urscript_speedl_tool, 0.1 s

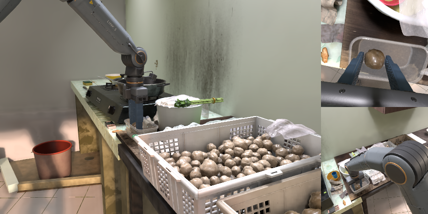R -96 321 964, 0 100 0, 48 0 -88, 52. Camera 357, 0 24 97, 100 0 0

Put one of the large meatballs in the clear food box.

speedl(in_tool([0.000, 0.000, 0.000, 0.00, 0.00, 0.00]), a=5)
rq_move(121)
